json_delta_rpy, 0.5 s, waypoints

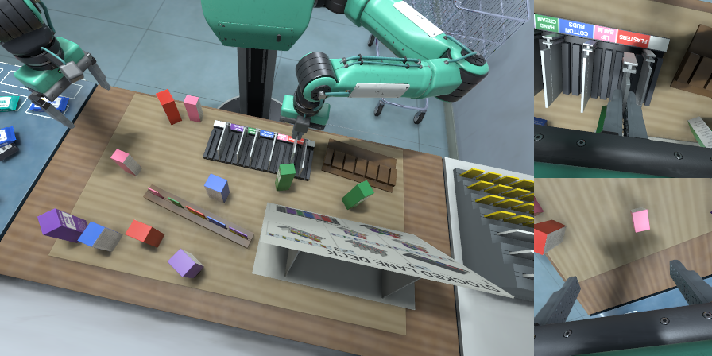R 515 -366 253, -1 0 -100, 92 -38 -1, 110. L 492 131 147, 0 1 -100, 18 98 0, 3. Base. Camera 876 19 728, -39 5 -92, -3 100 7

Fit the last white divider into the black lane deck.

{"right": {"position": {"x": -0.4, "y": 0.9, "z": 0.1}, "rotation": {"roll": -0.1, "pitch": 0.0, "yaw": 0.0}}, "left": {"position": {"x": -2.6, "y": -22.6, "z": -55.4}, "rotation": {"roll": -0.4, "pitch": -0.1, "yaw": 0.2}, "grip": 0.00}}
